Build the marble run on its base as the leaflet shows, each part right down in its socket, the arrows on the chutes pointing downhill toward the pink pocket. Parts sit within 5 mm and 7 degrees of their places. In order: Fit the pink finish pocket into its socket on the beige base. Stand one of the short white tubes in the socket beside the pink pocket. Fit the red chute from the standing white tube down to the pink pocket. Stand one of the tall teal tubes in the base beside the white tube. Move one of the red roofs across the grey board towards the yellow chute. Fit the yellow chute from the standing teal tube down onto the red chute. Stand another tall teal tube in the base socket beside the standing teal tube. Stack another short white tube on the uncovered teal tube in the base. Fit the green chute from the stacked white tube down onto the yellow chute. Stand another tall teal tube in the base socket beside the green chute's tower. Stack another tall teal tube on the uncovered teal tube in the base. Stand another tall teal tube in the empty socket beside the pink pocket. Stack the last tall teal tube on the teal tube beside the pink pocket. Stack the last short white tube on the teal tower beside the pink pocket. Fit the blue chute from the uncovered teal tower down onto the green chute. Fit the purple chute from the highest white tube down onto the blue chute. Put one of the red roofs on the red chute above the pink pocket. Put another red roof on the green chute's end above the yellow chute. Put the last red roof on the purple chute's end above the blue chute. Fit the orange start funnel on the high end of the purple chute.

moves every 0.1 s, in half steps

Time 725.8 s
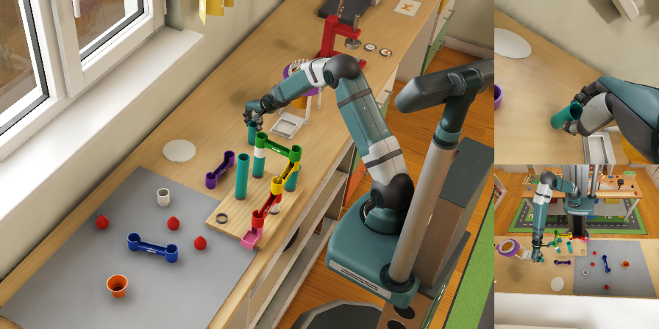C544 R526875681500600500445500584033t515520625i521568626m504568625e579760606

R500498500t501518496i499492497m500494498
R500486500
R496472498t501515497
R479458490500496500500
R456448480500492500500i500491498
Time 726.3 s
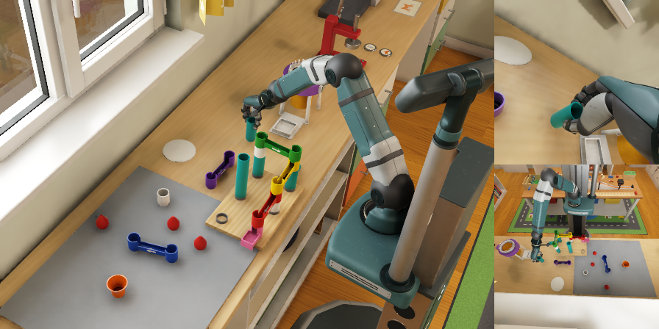C544 R523869679500600500444500583031t515522624i521568625m504568625e579758604

R435448462500488500500
R425452445500486502500
R424460429498484502500
R427464419498482500500
R436470410498482500500
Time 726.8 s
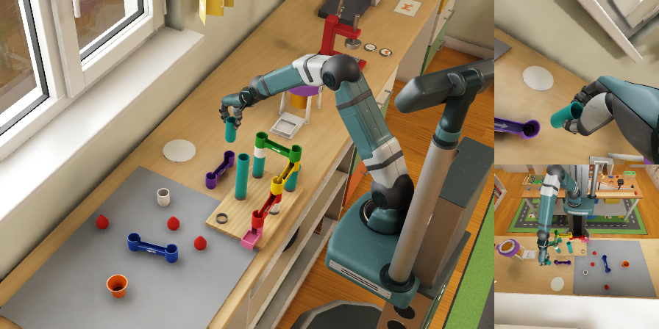C544 R505858663500600499432500574031t515522624i521568625m504568625e576752594

R443474402500482502500
R453478397500482502500
R460482392498482502500
R470486389498482502500t501517496i499490497m500493498
R476488387498482502500t501516496
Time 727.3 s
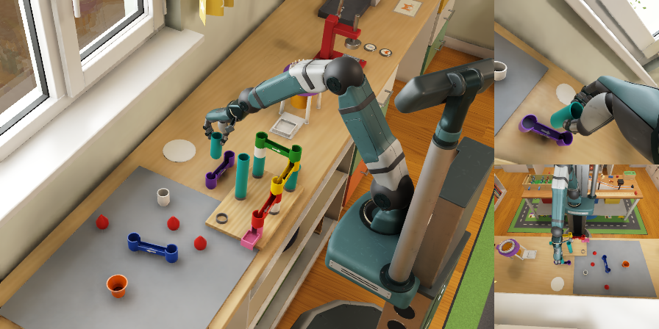C544 R495853636498600499421499562031t515522624i521568625m504568625e575746582

R484490384498482500500t501518496i499489497
R492494383498482500500t502520495i499488497
R500498384498482500500t502521495m501492498
R508502384498482500500
R516508385498482502500
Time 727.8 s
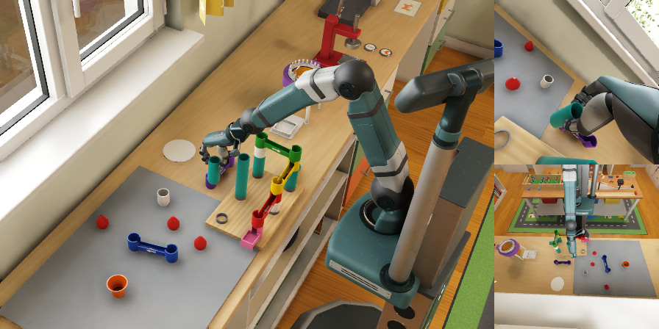C544 R495852606498600498412499548030t515523624i521568625m504568626e579739570

R524512390498482502500
R527518402498484500500
R526522416498486500500
R520522440498490500500
R514518461498494500500t501518495i500489497m500493497
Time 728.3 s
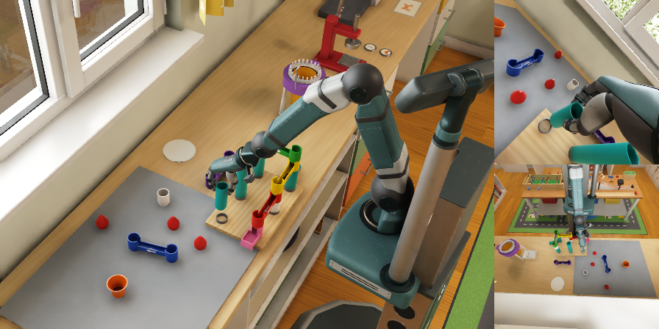C544 R501857586498600497407499537030t515523624i521568625m504568626e583736562

R508512479t501514497i500491498m500494498
R503506488
hold
hold
R500500500
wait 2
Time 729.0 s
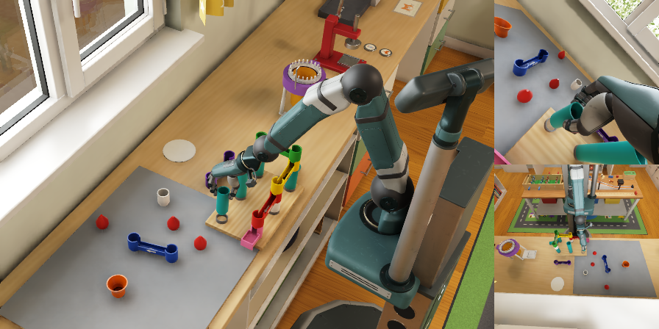C544 R502858583498600496407499536031t515522624i521568625m504568626e583736562

R500516500504494498500
R500530500508488499500
R498534500
R500528500
R500522500
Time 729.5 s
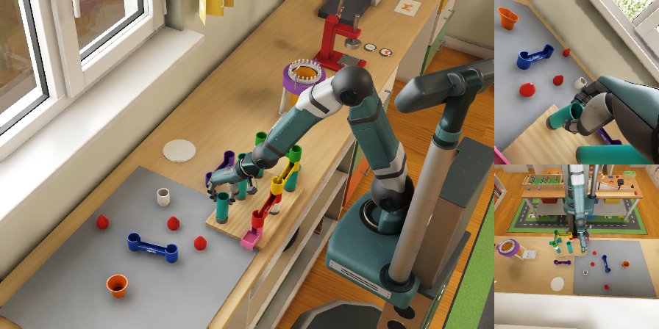C544 R502865584499600500405499531031t515522624i521568625m504568626e578739563

R500518500
R500516500
R502514500
R500510500
hold
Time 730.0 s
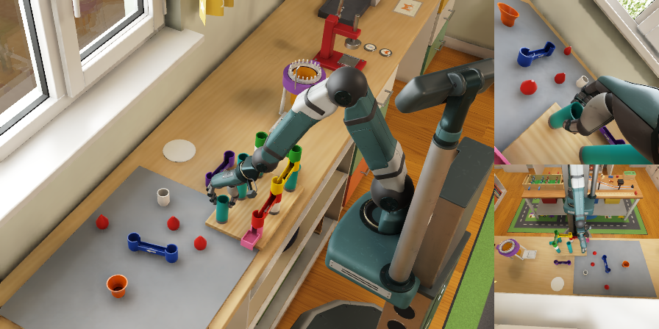C544 R502868584498600500405498531031t515522624i521568625m504568626e575740564

Rt501517496i499490497
Rt501519495i499489497m500493497
Rt501515497i500491498m500494498
R502502500t500505499i500497499m500498499
R502500500t500499500i500501500m500501500
R500500500t500497500i500503500m500503500
R500496500t500495500i500505500m500505500
R500482500t500484500i500518500m501519500
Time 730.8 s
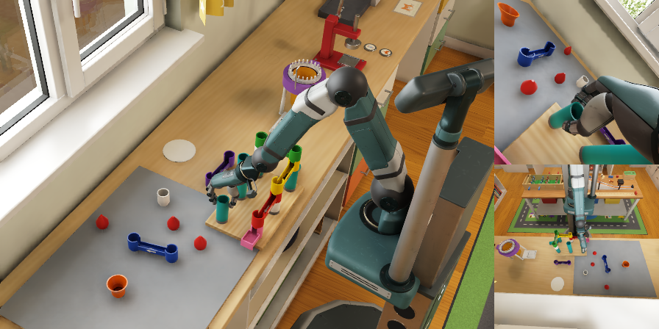C544 R502868584499600500405499531036t515519624i521571625m504571625e575740564

R498464504498502498500t500479500i500523500m500522500
R488448517492510497500t500484500i500518500m500519500
R477440534486522495500
R469452555477538492500m500503500
R463472571473548490500
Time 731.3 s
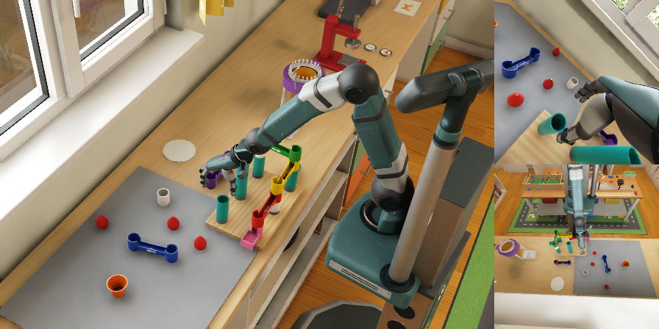C544 R498856590502599490411506546078t515500625i521593625m504593626e581737564

R467488579471554489500
R475496580471554489500
R487500581473556490500
R493504582475556490500
R501508580477556492500
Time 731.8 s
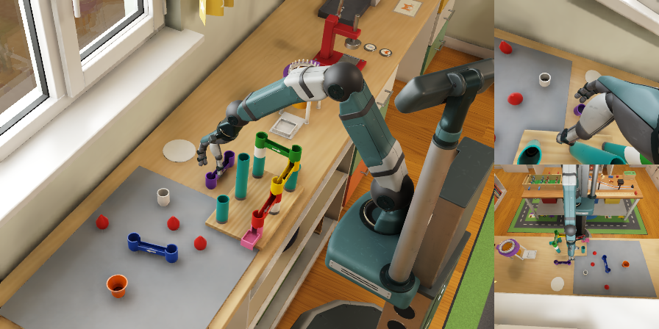C544 R492854609500593464445530578078t515500624i521593625m504593626e573744574

R509510579479556492500
R517510576479556490500
R523510574479558488500
R532512571479558488500
R538512568481558488500
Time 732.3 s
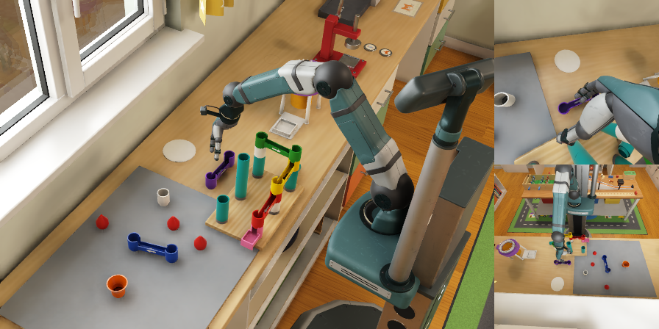C544 R495857626487586450489549587078t515500624i521593625m504593626e569751585

R543514562483558488500
R547514558483558488500
R555514553485558487500
R560512550485558487500
R564514544485558485500
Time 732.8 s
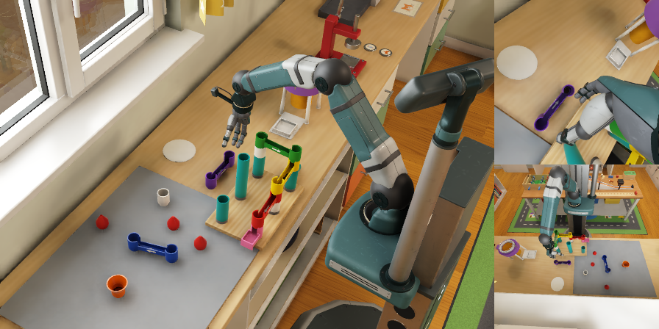C544 R508860642467580450543560568078t515500624i521593625m504593626e571755594

R567514538485558485500
R572514531487558483500
R574512525487558483500
R577512517488558481500
R579512509488558481500
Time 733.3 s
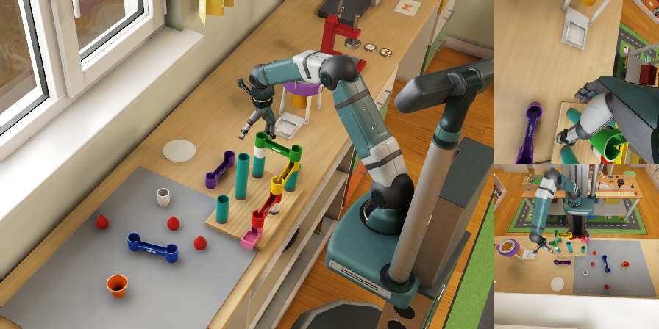C544 R527864651455581462578556527078t515500624i521593625m504593626e576757601

R582510501488556479500
R583510495488556477500
R583510487490556477500
R582508481490554475500
R575506475490550475500
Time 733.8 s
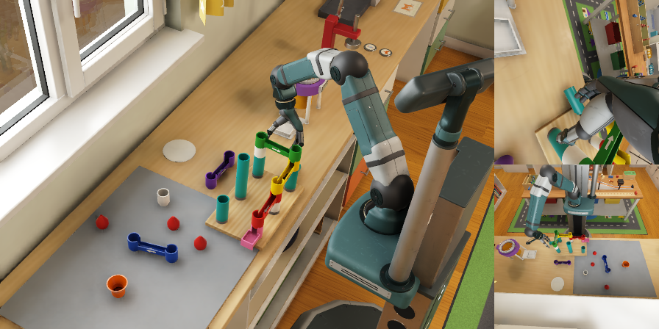C544 R550866650456587477589539478078t515500624i521593625m504593626e583755604

R565504474492544477500
R546502476495532484500
R530500481495520490500
R515502487497510494500
R507502495498504496500
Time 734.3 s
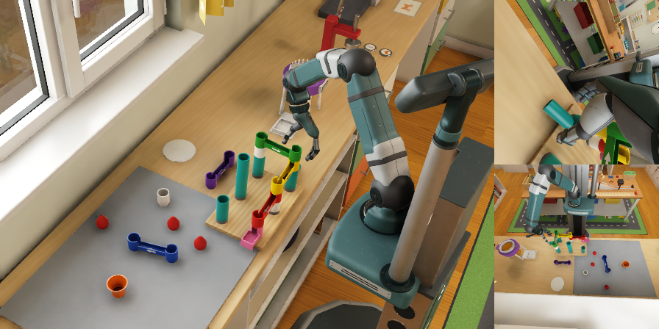C544 R562867646463591484585526454078t515500624i521593625m504593626e587753604

hold
R500500500500500500500
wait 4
R498498500
R498498502
hold
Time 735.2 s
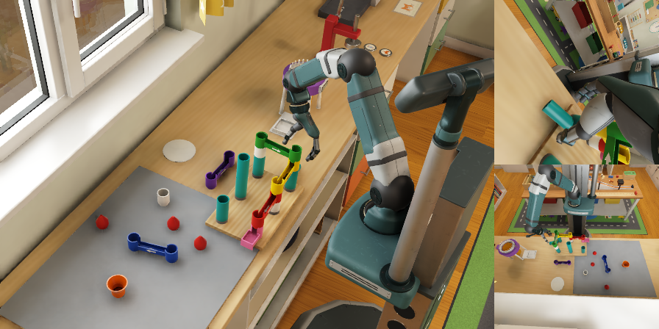C544 R562867645464592484585525453078t515500624i521593625m504593626e587754604

R500500502
hold
hold
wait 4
R500520500t500505500i500495500m500495500
R500542500
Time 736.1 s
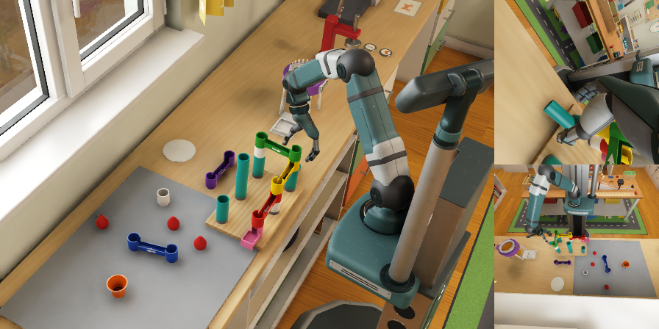C544 R562870645464592484585525453074t515502625i521591625m504591626e587754605

R500562500i500495500
R500570498t500504500i500495500m500495500
R500568498t500504500i500495500m500495500
R500556500t500504500i500495500m500495500
R500540500t500504500i500495500m500495500
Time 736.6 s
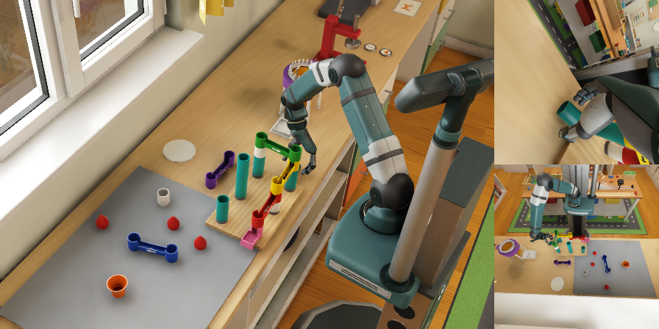C544 R562886645464592483585525453061t515508624i521583625m504584626e583763611

R500524500500500500500t500504500i500495500m500495500
R498512500t500504500i500495500m500495500
Rt500504500i500495500m500494500
Rt500504500i500495500m500494500
Rt500504500i500495500m500494500
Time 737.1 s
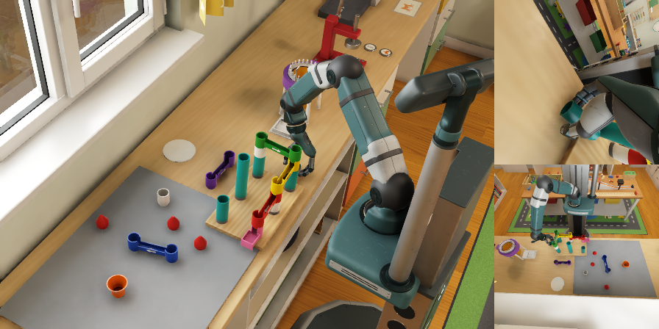C544 R562888645464592484585525453047t515513624i521576625m504576626e582765613

Rt500504500i500495500m500494500
Rt500504500i500495500m500494500
Rt500505500i500495500m500494500
Rt500505500i500495500m500494500
Rt500505500i500495500m500494500
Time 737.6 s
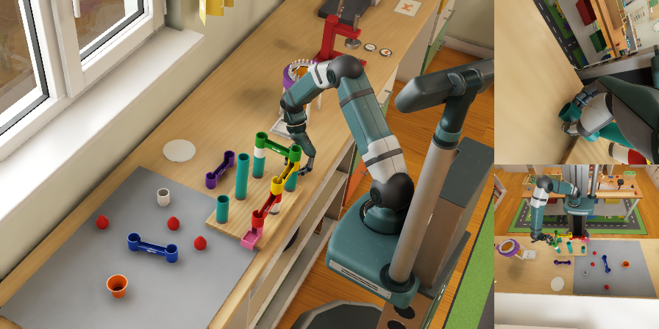C544 R562888645464592484585525453035t515518625i521569626m504568626e582765613

Rt500500499i500495500m500499499
Rt500505499i500498499m500497498
Rt501514498i500494498m500495498
Rt502522496i500490497m500493498
R502496502t501522495i499489497m500493498
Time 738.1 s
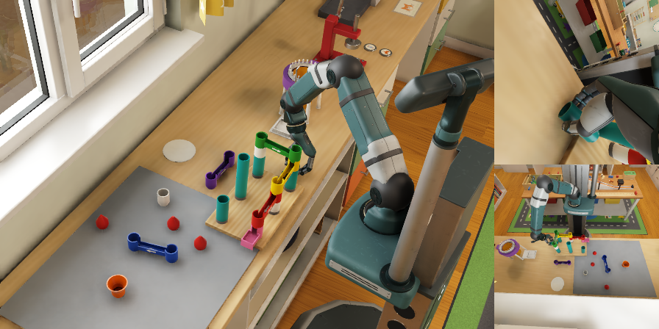C544 R562888645464592484585525453032t516520624i521567625m504567626e582765613

R503490506t501522495i499488497m500491497
R507482515500502500500
R510472521500506500500i500487496
R514458525500506500500
R514448525500506500500
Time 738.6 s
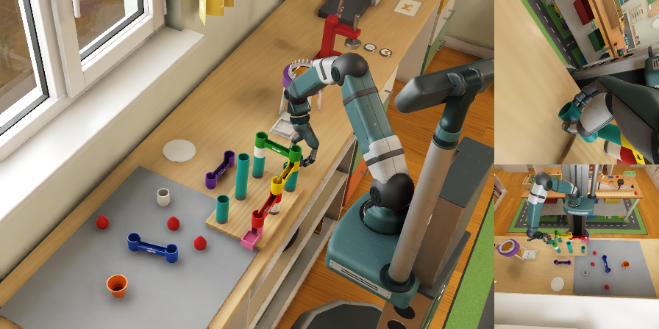C544 R564881650463592485583525450032t515520624i521566625m504567626e585763612

R510454521504504502500
R509462517506500505500
R511454517511498507500
R516438522517500510500
R522420526521500512500
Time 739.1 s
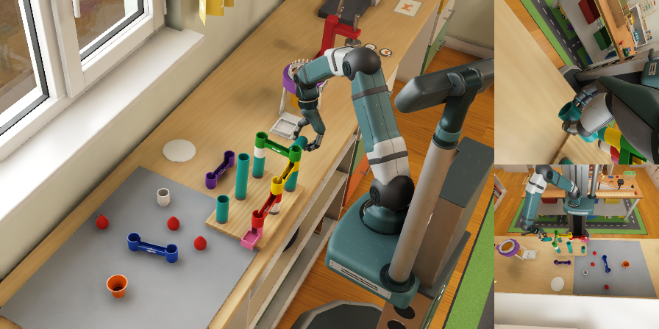C544 R568867656457590494580536452032t515520624i521566625m504567626e591754607

R521408530523498512500
R521404532523496512500
R521404530523496512500
R521402530523498510500
R521402532523498510500
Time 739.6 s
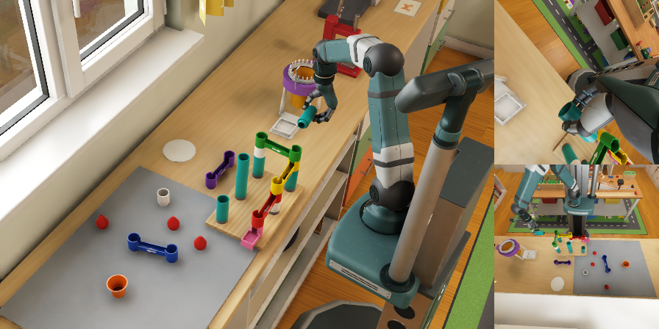C544 R573841665447584512577553464032t515520624i521566625m504567626e601741593

R521402532525496508500
R521402532525496508500
R521404532528496506500
R523406534528496506500
R525406538530496507500
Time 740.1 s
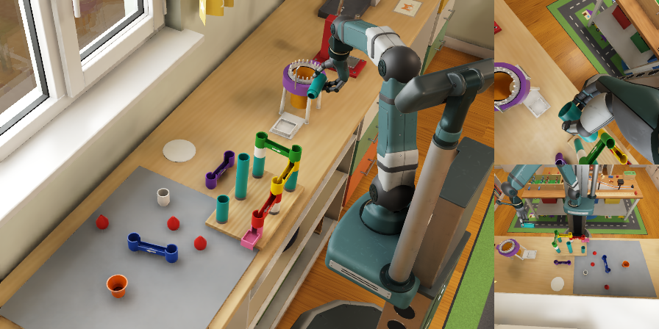C544 R579816675441575529574565481032t515520624i521566625m504567626e608734579

R526410541532496505500
R526418541536494505500
R528432541536494503500
R527452539532496501500t500521495i499488497
R523470534526496500500
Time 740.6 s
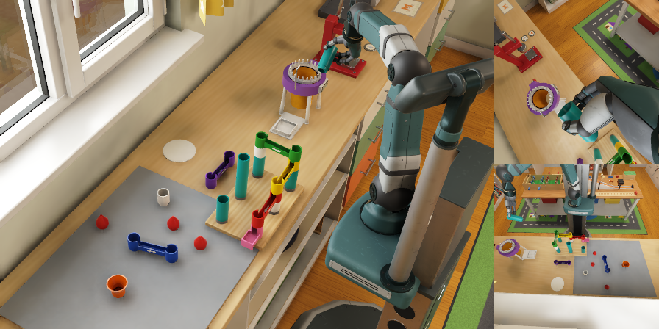C544 R585797686437562547572569505032t515520624i521567625m504567626e611732571

R516486524520498500500
R511494515514500499500
R507500507508500501500
hold
hold
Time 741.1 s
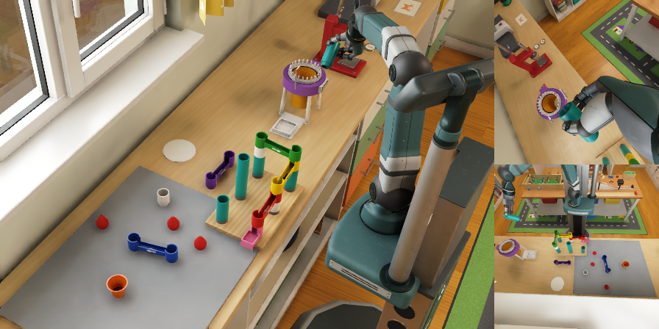C544 R587796689436558551572569512032t515520624i521567625m504567626e612731569

R500500500
hold
B498500505
B494500514
B489500525
R500498498 B485500535
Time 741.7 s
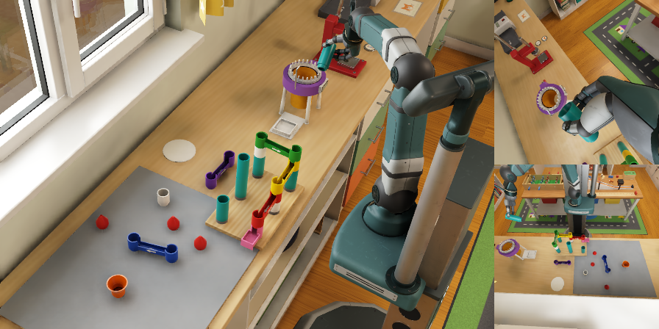C544 R584796686435558549571569514032t515520624i521567625m504567626e613731568

B481499545
R498500500 B478499553
B474499560
R500498498 B471498566
B468498574
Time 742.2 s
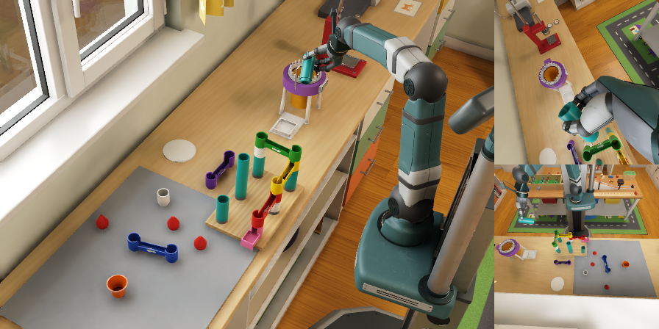C544 R564796666425558533566569530032t515520624i521567625m504567626e619731558

B467498578
R500500500 B465497580
B464497584
B464497583
R500500500 B465497581
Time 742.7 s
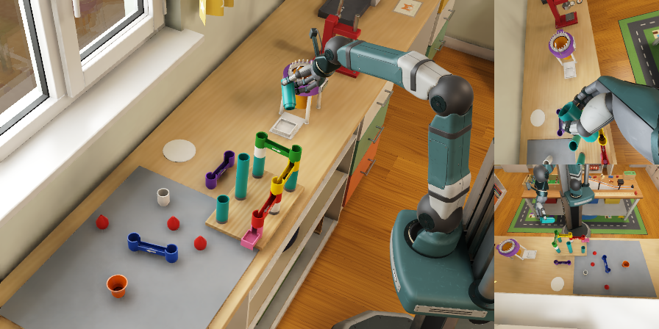C544 R548796633419558509554569548032t515520624i521567625m504567626e631731547

B466497580
B467497576
B469498571
B471498565
B474498559
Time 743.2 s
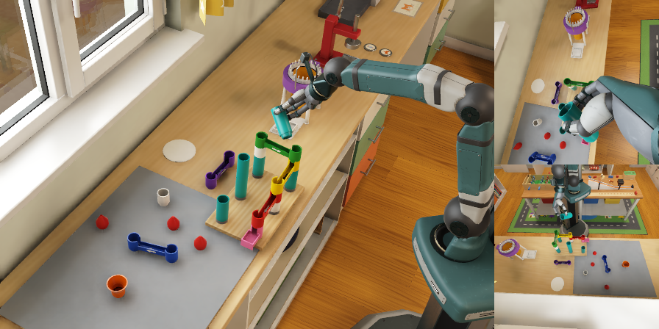C544 R541796604419558489541569560032t515520624i521567625m504567626e645731540

B477498553
R500500500 B481499542
B486499533
R500500502 B490499524
B494499515
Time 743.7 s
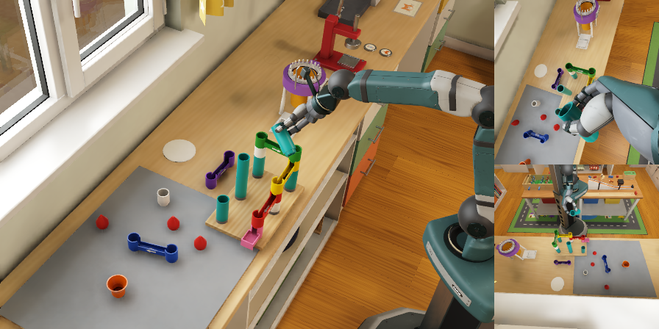C544 R541796586422558477532569565032t515520624i521567625m504567626e653731538

R500500502 B499499506
B508499503
B520499506
B531500511
Rt500521495m501492498 B542500516
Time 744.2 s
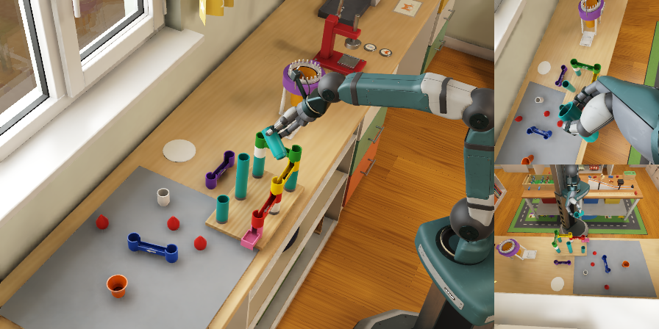C544 R532796581422558476531569566032t515520624i521567625m504567626e647731536

B550500517
B558501518
B563501520
R498500498 B567501520
B569502519
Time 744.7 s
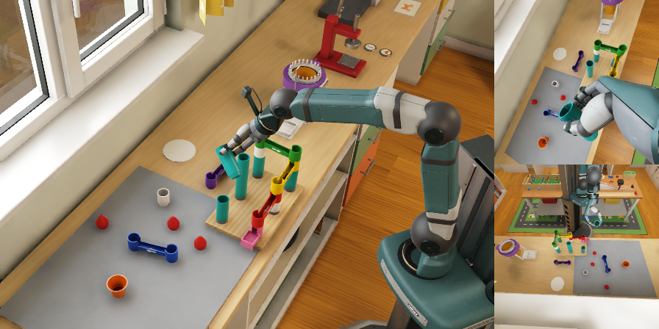C544 R500796561423558472527569567032t513520624i521567625m504568626e619731522

B569502520
B566502518
B561502515
B554501514
Rt503521495 B547501510
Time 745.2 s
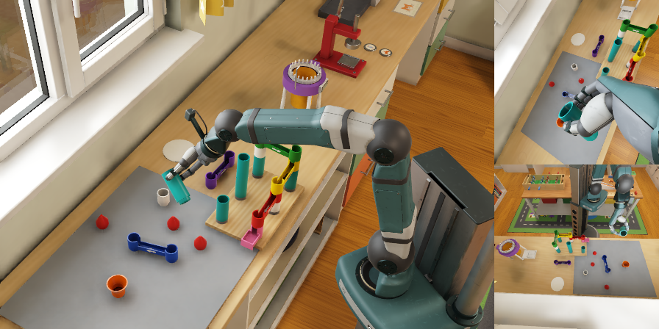C544 R469796537425558468523569569032t513520624i521567625m504568626e589731506

B537501509
B527501507
B515501502
R504498502
hold
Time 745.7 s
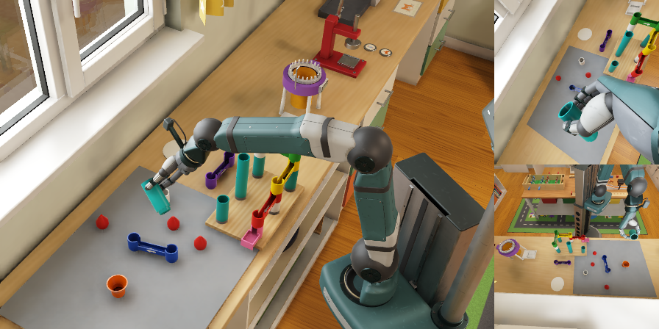C544 R460796530426558466522569569032t514520624i521567625m504567626e578731499

hold
hold
hold
hold
R507506509502500504500 B500500500
